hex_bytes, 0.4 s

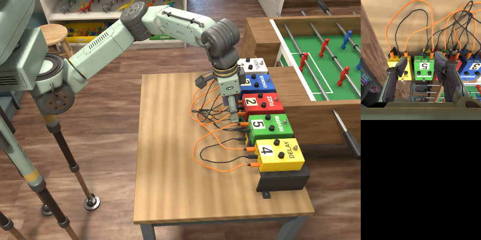R 152 617 621, 24 97 1, -5 0 100, 61. Base. Camera 843, 0 73 68, 100 0 0

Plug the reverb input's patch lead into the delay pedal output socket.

87EAA965B7FF7278050C0800800800
